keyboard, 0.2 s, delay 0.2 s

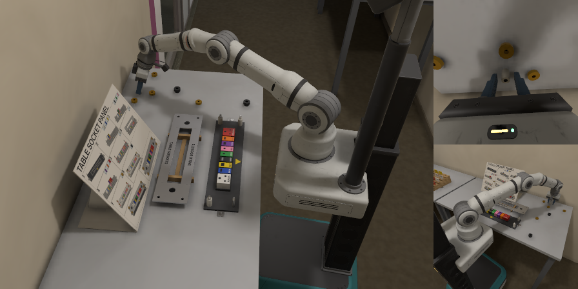R -319 1117 1559, -28 96 1, -4 0 -100, 37. Base. Camera 1145, 1 68 73, 100 -1 0

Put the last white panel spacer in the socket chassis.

> x36
